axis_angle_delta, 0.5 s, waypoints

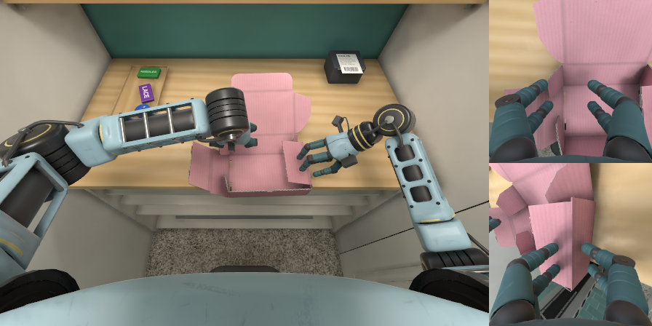R 417 -180 69, -2 62 -79, 3 -78 -62, 32, tips 19 -25 131, 19 23 130, -19 34 131, -19 -24 130. L 470 27 120, 44 0 -90, 0 -100 0, 56, tips 19 32 131, 19 -40 131, -19 -35 131, -19 35 131. Base. Head 0 60. Camera 120 -1 585, 50 0 -86, 0 -100 0

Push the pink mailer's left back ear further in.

right position: 0.0 0.0 -0.1; rotation: -0.92 -0.04 -0.38 0.2; gripper: 2.8; thumb: 0.0 0.1 0.0; index: 0.0 -0.2 0.0; middle: 0.0 -0.2 0.0; ring: 0.0 0.3 0.0
left position: 1.7 3.5 0.5; rotation: -0.40 -0.30 -0.87 1.2; gripper: 3.9; thumb: 0.0 -1.0 0.0; index: 0.0 0.8 0.0; middle: 0.0 0.9 0.0; ring: 0.0 -0.9 0.0
base: 0.0 0.0 0.0
